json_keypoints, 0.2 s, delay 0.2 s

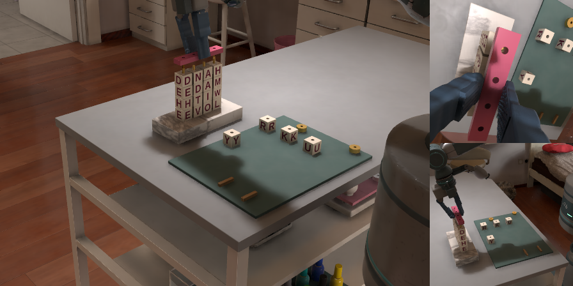R 718 38 195, -23 -4 -97, -96 -14 24, 23. Base. Camera -387 827 679, 70 -53 -47, -59 -81 2
{"arm": {"points": [745.9, 41.9, 311.4, 738.5, 40.6, 189.7, 696.9, 34.7, 200.0]}, "base": [0.0, 0.0, 0.000]}

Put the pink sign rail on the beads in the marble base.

{"arm": {"points": [746.5, 41.2, 299.8, 736.4, 39.5, 178.8, 700.4, 34.4, 187.7]}, "base": [-0.1, 0.1, 0.000]}
